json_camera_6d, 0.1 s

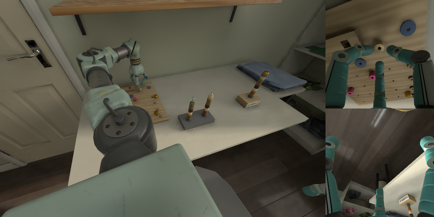R 409 190 267, 0 70 72, -38 -66 64, 142, tips 0 -82 147, 71 41 147, -71 41 147. L -159 -162 836, 0 70 72, 85 -38 36, 29, tips 0 23 146, 20 -11 147, -19 -11 146. Base. Head 67 46. Camera 551, 0 -69 -72
{"right": {"position": [0.409, 0.190, 0.267], "rotation": [-0.923, 0.276, -0.267, -0.384, -0.663, 0.643], "gripper": 0.142, "thumb": [0.000, -0.082, 0.147], "index": [0.071, 0.041, 0.147], "middle": [-0.071, 0.041, 0.147]}, "left": {"position": [-0.159, -0.162, 0.836], "rotation": [-0.520, -0.613, 0.595, 0.854, -0.375, 0.360], "gripper": 0.029, "thumb": [0.000, 0.023, 0.146], "index": [0.020, -0.011, 0.147], "middle": [-0.019, -0.011, 0.146]}, "base": [0.000, 0.000, 0.000], "head": [1.177, 0.799]}

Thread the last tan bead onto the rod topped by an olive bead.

{"right": {"position": [0.409, 0.189, 0.267], "rotation": [-0.923, 0.276, -0.267, -0.384, -0.663, 0.643], "gripper": 0.142, "thumb": [0.000, -0.082, 0.147], "index": [0.071, 0.041, 0.147], "middle": [-0.071, 0.041, 0.147]}, "left": {"position": [-0.159, -0.156, 0.843], "rotation": [-0.521, -0.613, 0.594, 0.854, -0.375, 0.361], "gripper": 0.029, "thumb": [0.000, 0.023, 0.146], "index": [0.020, -0.011, 0.147], "middle": [-0.019, -0.011, 0.146]}, "base": [0.000, 0.000, 0.000], "head": [1.175, 0.799]}
